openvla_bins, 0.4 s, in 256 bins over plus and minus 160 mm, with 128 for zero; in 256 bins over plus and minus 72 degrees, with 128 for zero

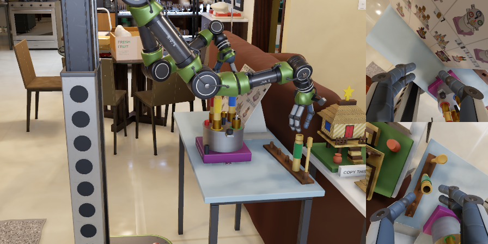R 443 15 1584, -5 95 31, -75 16 -64, 46, tips 0 -32 146, 12 31 146, -12 31 147. L 198 -200 1998, -1 94 35, 76 24 -60, 45, tips 0 32 146, 12 -30 147, -12 -31 147. Base. Camera 1501, 1 -94 -34

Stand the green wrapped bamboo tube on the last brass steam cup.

128 148 135 128 128 128 92 128 128 128 128 128 128 128 128 128 128 128 128 128 128 128 92 128 128 128 128 128 128 128 128 128 128 128 128
